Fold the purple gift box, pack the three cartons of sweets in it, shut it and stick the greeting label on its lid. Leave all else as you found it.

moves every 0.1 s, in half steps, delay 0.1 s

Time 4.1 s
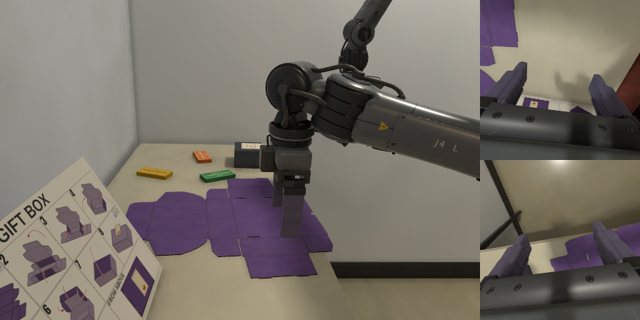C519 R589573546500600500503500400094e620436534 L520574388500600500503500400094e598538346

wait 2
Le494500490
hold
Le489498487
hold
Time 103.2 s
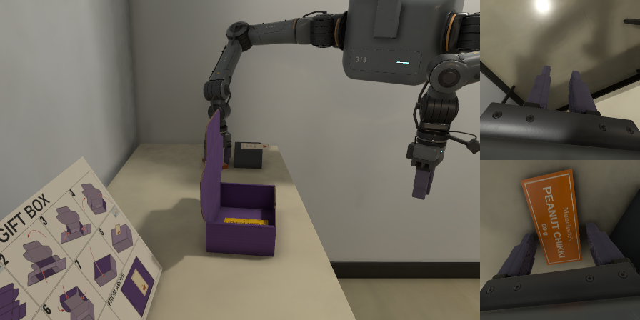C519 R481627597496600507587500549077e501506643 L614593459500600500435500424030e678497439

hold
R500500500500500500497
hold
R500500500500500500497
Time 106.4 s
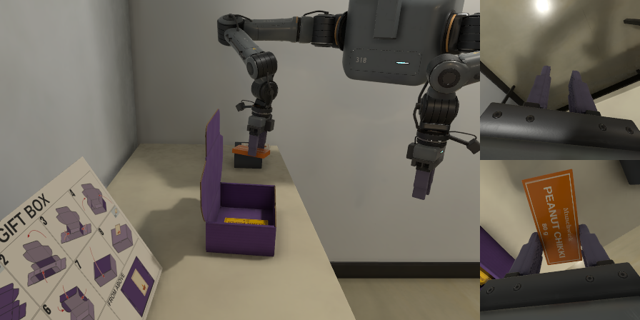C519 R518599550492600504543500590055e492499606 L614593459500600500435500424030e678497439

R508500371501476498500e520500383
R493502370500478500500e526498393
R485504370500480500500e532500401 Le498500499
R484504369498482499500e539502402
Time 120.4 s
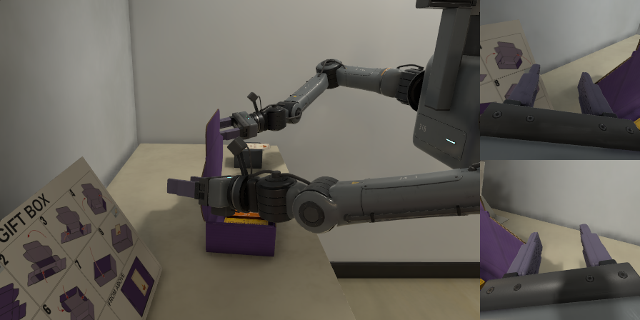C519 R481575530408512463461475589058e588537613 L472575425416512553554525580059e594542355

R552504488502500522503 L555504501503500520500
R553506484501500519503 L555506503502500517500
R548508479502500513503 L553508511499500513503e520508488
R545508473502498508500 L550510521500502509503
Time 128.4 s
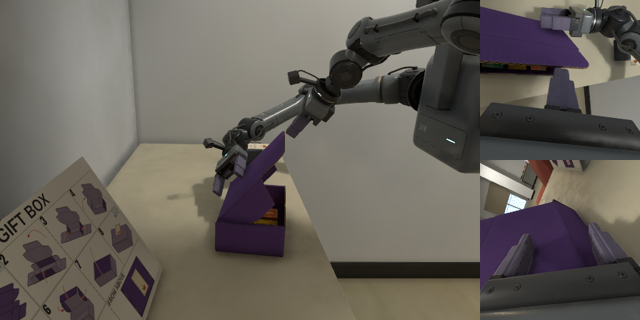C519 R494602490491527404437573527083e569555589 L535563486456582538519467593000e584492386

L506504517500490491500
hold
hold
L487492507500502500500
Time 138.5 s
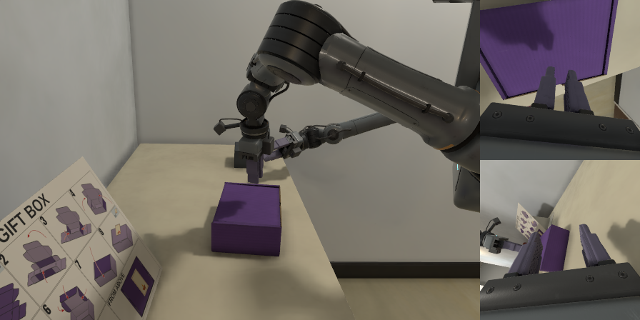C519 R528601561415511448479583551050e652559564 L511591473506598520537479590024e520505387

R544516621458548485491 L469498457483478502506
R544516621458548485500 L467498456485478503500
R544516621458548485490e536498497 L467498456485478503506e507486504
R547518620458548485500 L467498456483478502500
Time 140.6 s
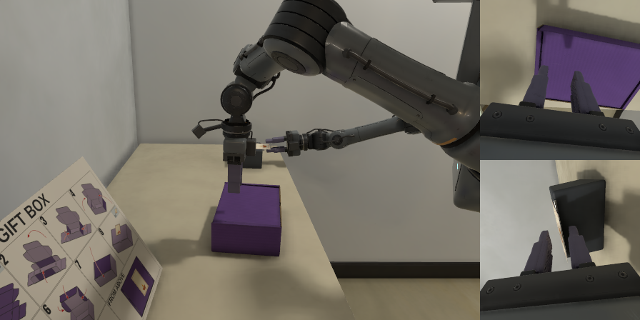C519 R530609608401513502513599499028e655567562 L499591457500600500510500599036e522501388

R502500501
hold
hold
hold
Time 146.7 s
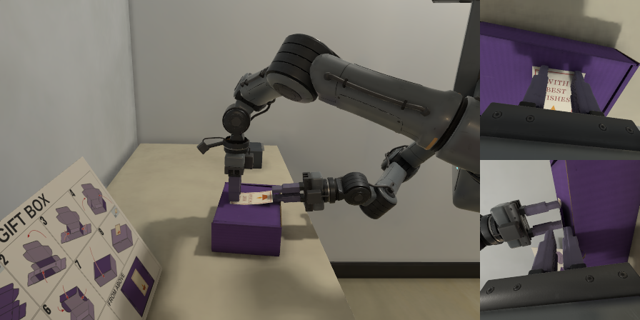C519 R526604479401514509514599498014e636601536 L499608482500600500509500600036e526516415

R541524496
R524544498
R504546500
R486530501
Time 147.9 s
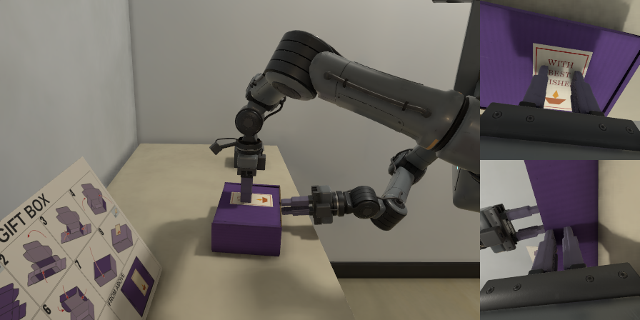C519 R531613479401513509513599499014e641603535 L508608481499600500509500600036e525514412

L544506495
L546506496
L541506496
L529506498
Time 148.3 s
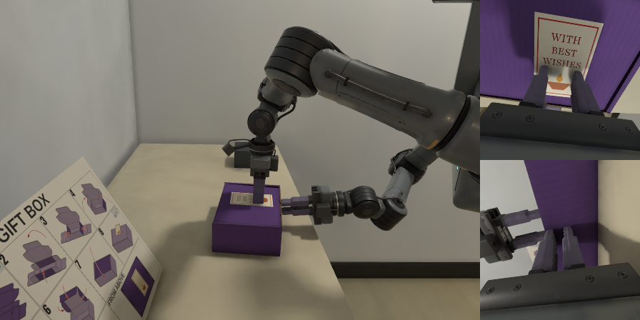C519 R531613479401513509513599499014e641603535 L516609480499600500509500600036e525513411

hold
hold
hold
R530486496 L504460497
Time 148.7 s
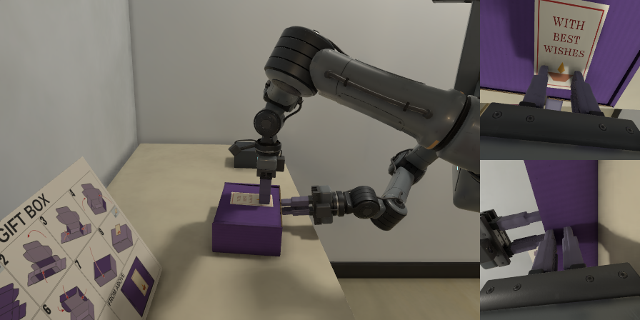C519 R531613479401513509513599499014e641603535 L519609480499600500509500600036e525513410

R558470494e528500507 L504414497
R573466493e536500506 L500390500e522434485
R567470494 L499400502e533428491
R540482497 L499438502e525450496
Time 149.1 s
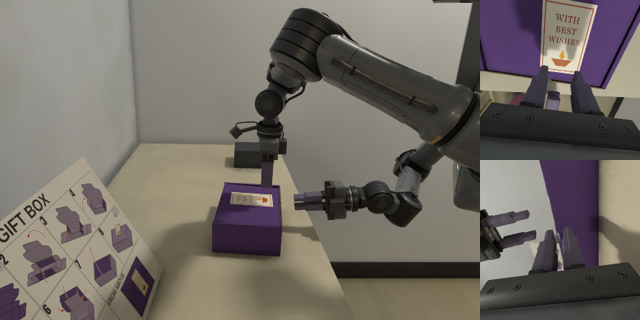C519 R541608478401514509514599498014e646603536 L520594480500600500509500600036e527504408

L500478500
L498498499
hold
hold
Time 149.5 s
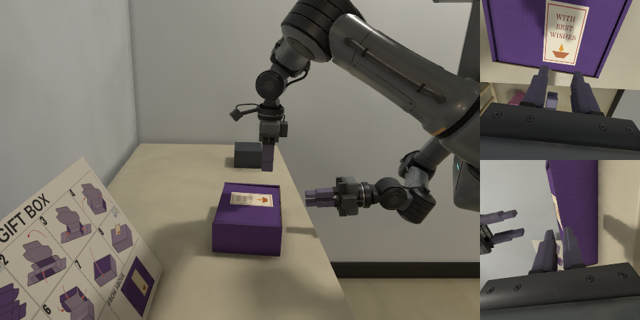C519 R547606477401514509514599498014e649604536 L520585480500600500509500600036e530497407

hold
hold
L500502500
hold
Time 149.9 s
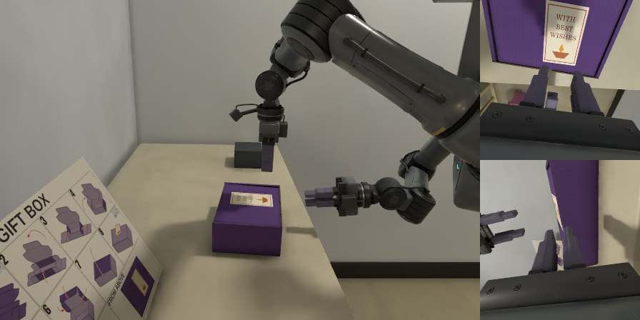C519 R547606477401514509513599498014e649604536 L520586480500600500509500600036e530497408

hold
hold
hold
hold
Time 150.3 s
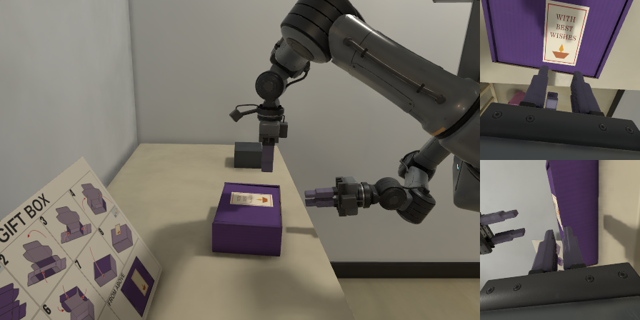C519 R547606477401514509513599498014e649604536 L520586480500600500509500600036e530498408

hold
hold
hold
hold
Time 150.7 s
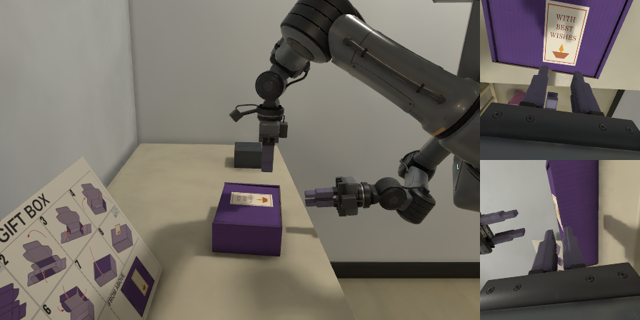C519 R547606477401514509513599498014e649604536 L520586480500600500509500600036e530498408

done
